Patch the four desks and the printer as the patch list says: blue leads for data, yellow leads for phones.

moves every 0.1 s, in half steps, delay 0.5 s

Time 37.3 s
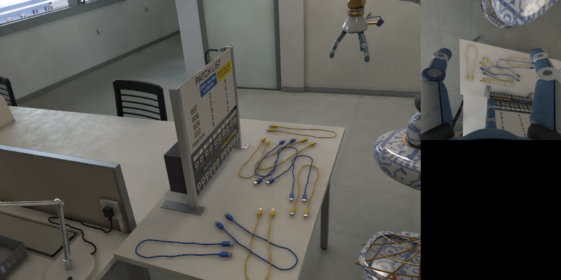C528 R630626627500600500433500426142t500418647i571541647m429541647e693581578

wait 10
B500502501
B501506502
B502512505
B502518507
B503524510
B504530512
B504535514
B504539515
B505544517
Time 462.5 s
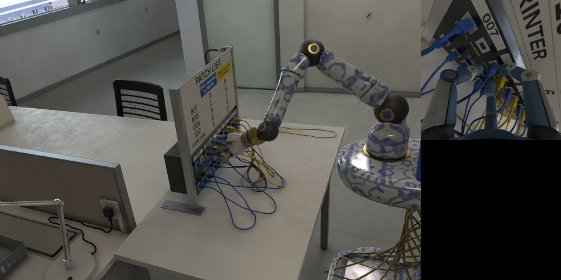C528 R484693574420547537514455588033t500475647i523513646m481511646e581610592

R570494540507502511500e537478515
R537510591517502534500e505522545
R518506620522502546500e496544561
R518490627520500544500m501500500e511540566
R537488626511500526500e544514561
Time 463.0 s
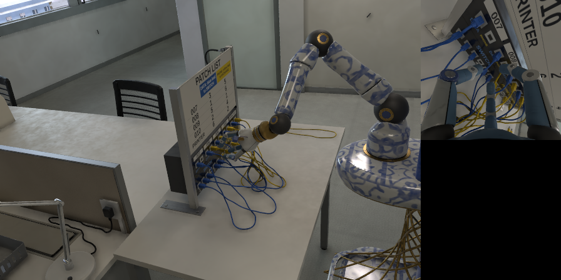C528 R498688569423554535511457590036t500475646i522513646m476514647e589600591

R556498627502500507500e574488552
R567508625499502496500e587478539
R571514619497502491500e587478530
R573524618493502488500e585484530
R574534616492502485500
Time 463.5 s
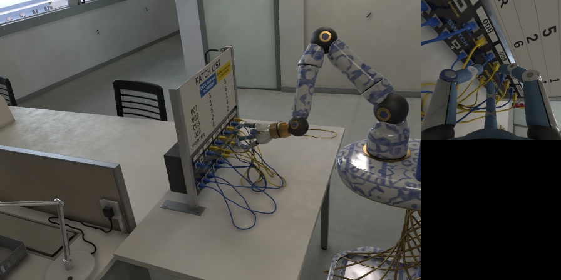C528 R509686591413527541524451584035t500475646i522513646m478513647e595603602

R574540614493500483500
R575542610491500481500
R576544608491502481500
R575544606491502481500
R571550605491502483500
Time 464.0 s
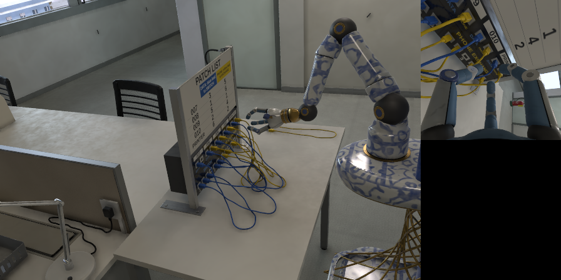C528 R526688624414530541524452584034t500475646i522513646m478513647e616598613

R569554602491502483500
R567548604491500483500
R560538599492500485500
R541548579495502490500
R517562553498502493500
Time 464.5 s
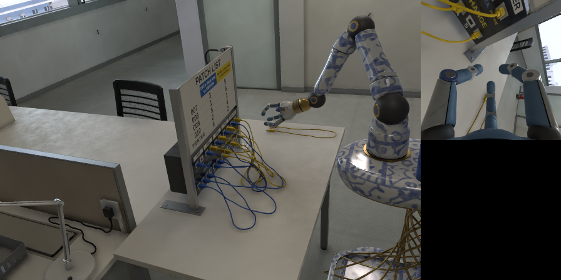C528 R546701654420546539516455588034t500475646i522513646m478513647e635601620

R498560529499500496500
R491546510499500498500
R493526502
hold
hold
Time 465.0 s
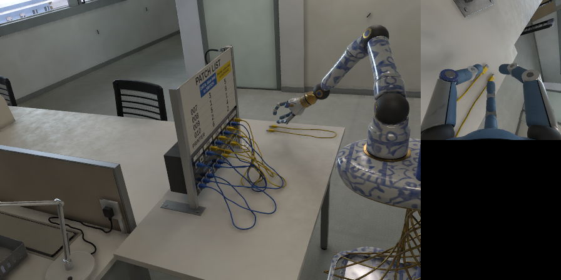C528 R562714680428559535511460591034t500475646i522513646m478513647e652615630

hold
hold
R478512518500496500500t500501500i499499500m501499500
R457526537500492500500t500503499i496497499m505497498
R467532534500494500500t500501500i499499500m501499500
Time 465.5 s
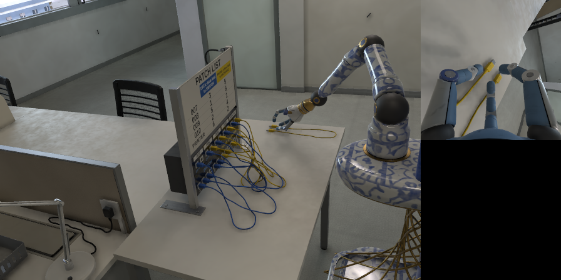C528 R561725684429561535510460591034t500475646i522513646m478513647e650624634

R487530517t500504499i496497498m505497498
R496524507t500500501i501500501m498501501
R497518503
Rt500498501
hold
